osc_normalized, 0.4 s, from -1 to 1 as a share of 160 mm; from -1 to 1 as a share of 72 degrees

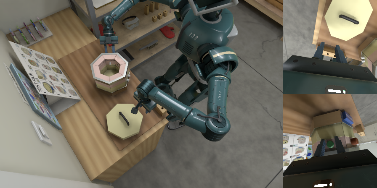R 525 -138 933, 11 75 -65, -99 14 -1, 32. L 401 278 991, 0 0 -100, 51 -86 0, 36. Base. Camera 509 635 1872, -11 -44 -89, -98 21 2

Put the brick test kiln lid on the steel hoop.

[-0.018, -0.100, 0.084, -0.007, 0.002, 0.001, 0.43, 0.065, -0.001, 0.015, 0.000, 0.000, 0.096, 0.50, 0.000, 0.000, 0.000]
